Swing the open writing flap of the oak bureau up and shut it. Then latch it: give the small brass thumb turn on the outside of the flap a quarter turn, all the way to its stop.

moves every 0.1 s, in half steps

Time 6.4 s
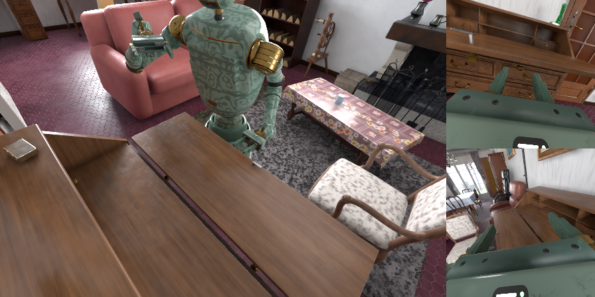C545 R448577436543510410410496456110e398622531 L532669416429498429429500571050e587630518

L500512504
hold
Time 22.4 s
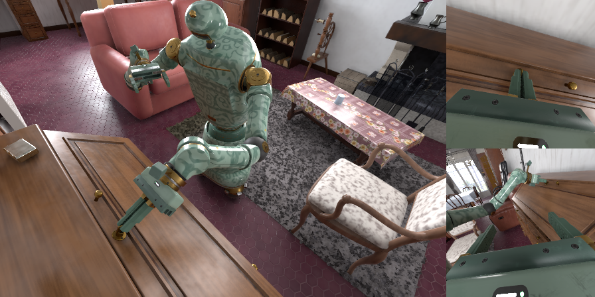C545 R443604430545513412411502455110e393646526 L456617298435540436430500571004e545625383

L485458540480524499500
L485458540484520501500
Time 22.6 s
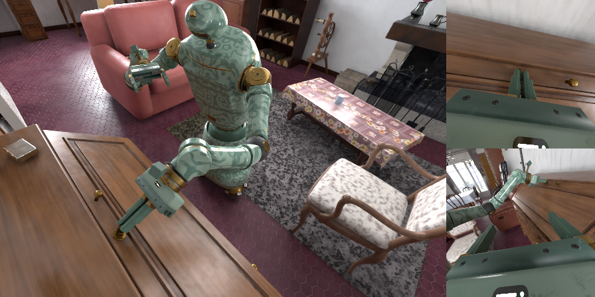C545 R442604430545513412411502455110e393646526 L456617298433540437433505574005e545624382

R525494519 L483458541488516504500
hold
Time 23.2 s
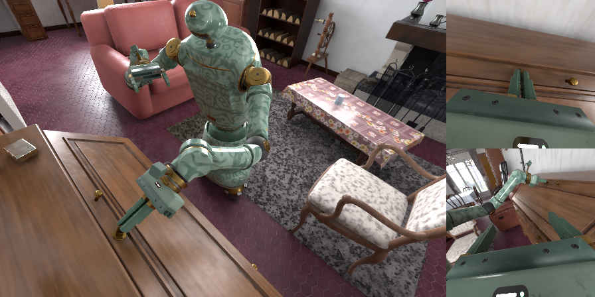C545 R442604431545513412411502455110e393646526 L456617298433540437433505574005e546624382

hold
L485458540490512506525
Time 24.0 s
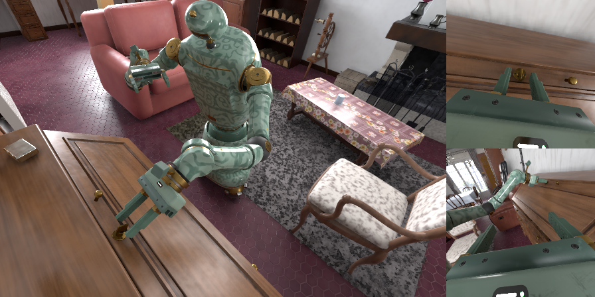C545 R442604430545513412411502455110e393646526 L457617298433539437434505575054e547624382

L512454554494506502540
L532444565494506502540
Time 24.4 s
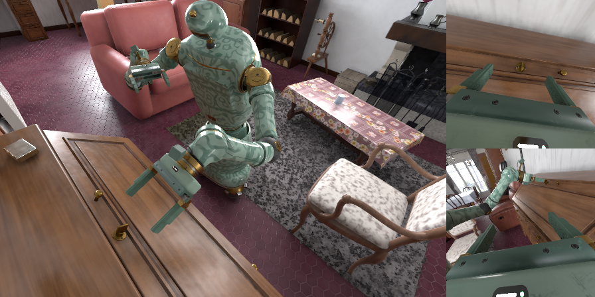C545 R443604430545513412411502455110e393646526 L467610306433540437433505574110e556625382

L544448564
L536458551498502502500
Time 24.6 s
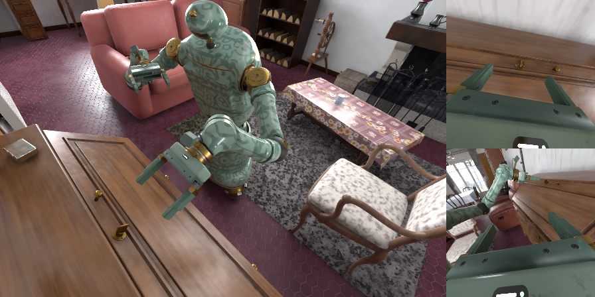C545 R443604430545513412411502455110e393646526 L471606311433540437433505574110e562624383

L525470535
L511482520
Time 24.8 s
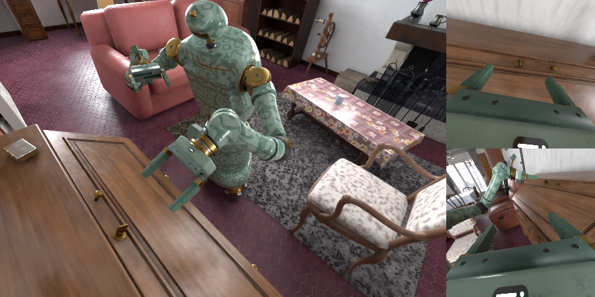C545 R443604430545513412411502455110e393646526 L473604313433540437433505574110e565623383

L504492512
L504494508
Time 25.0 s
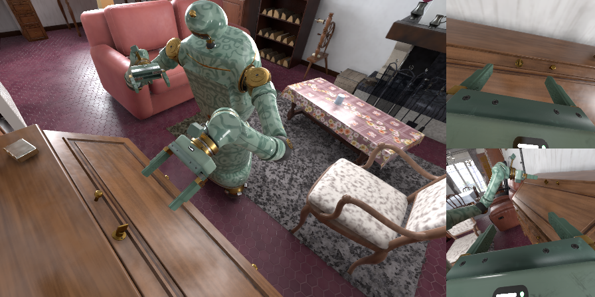C545 R442604430545513412411502455110e393646526 L473604314433540437433505574110e565623383

hold
hold
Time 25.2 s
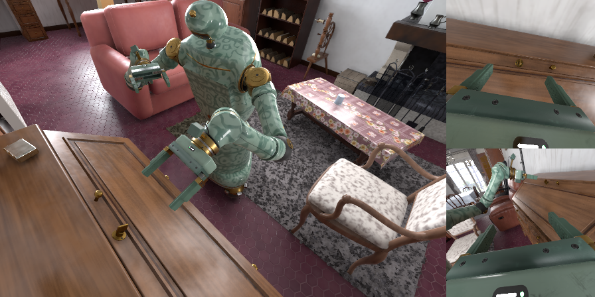C545 R443604430545513412411502455110e393646526 L473604314433540437433505574110e565623383

hold
hold
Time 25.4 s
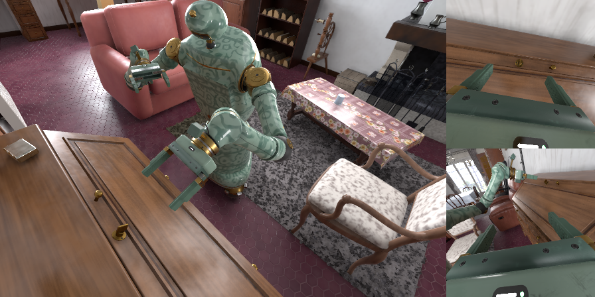C545 R443604430545513412411502455110e393646526 L473604314433540437433505574110e565623383

L502496506
L500496506
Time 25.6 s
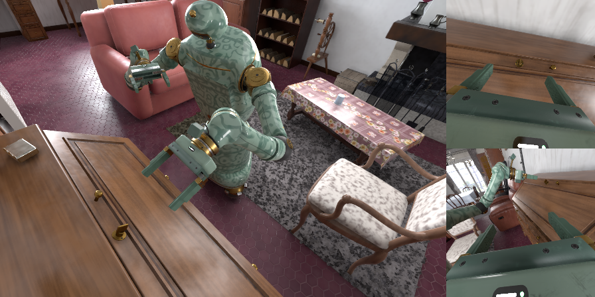C545 R443604430545513412411502455110e393646526 L473604314433540437433505574110e565623383

hold
hold
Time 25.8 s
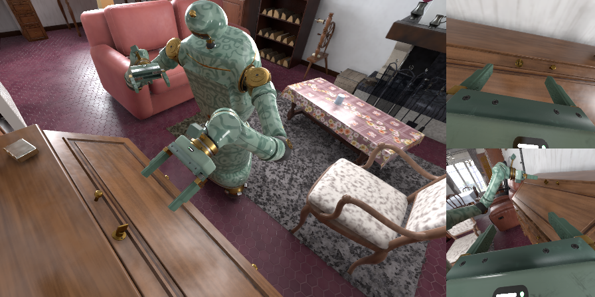C545 R442604430545513412411502455110e393646526 L473604313433540437433505574110e565623383

R525492519
hold
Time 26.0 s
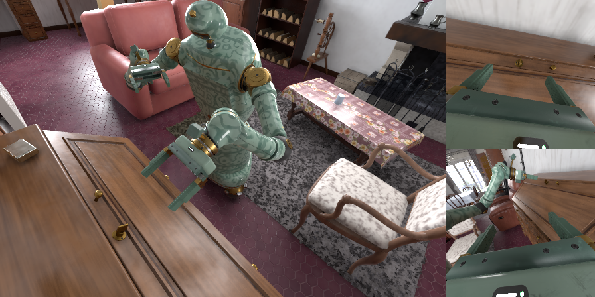C545 R442604430545513412411502455110e393646526 L473604313433540437433505574110e565623383

hold
hold
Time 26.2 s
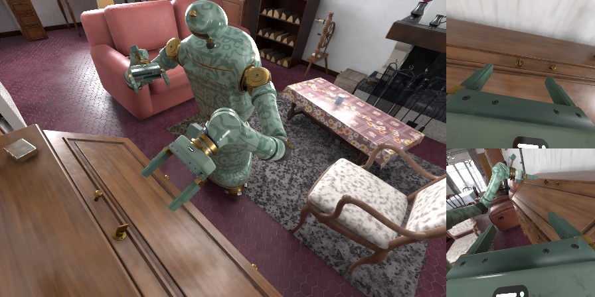C545 R442604430545513412411502455110e393646526 L473604313433540437433505574110e565623383

hold
hold
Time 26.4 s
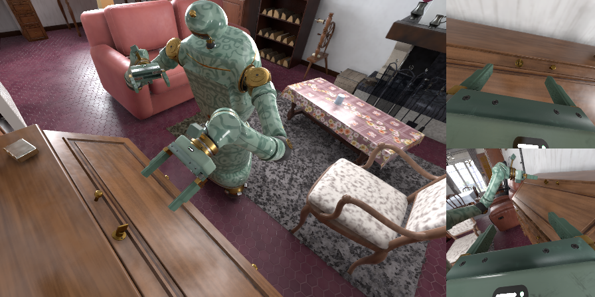C545 R442604430545513412411502455110e393646526 L473604313433540437433505574110e565623383

hold
hold
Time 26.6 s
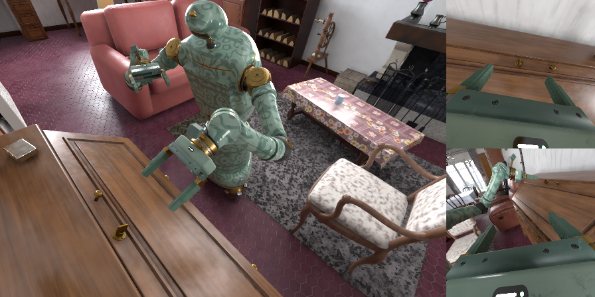C545 R442604430545513412411502455110e393646526 L473604313433540437433505574110e565623383

hold
hold
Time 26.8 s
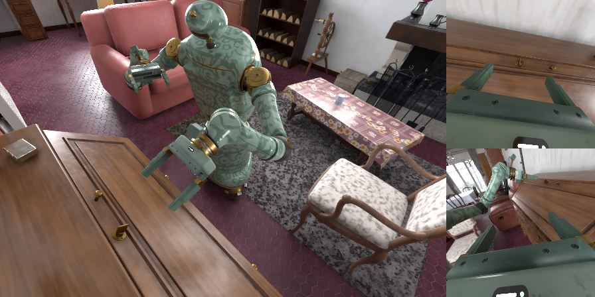C545 R442604430545513412411502455110e393646526 L473604313433540437433505574110e565623383

hold
hold
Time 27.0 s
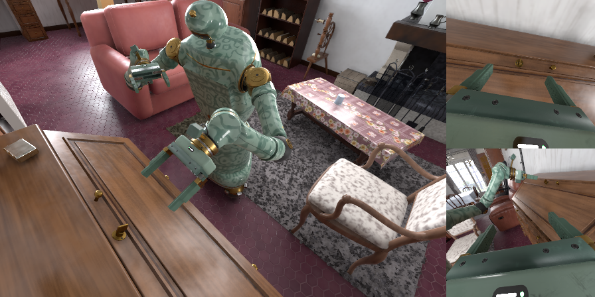C545 R442604430545513412411502455110e393646526 L473604313433540437433505574110e565623383

hold
hold
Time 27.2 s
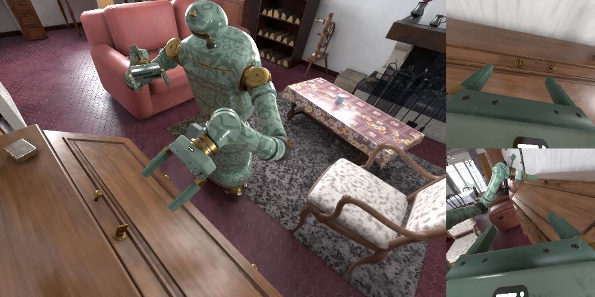C545 R442604430545513412411502455110e393646526 L473604313433540437433505574110e565623383

done
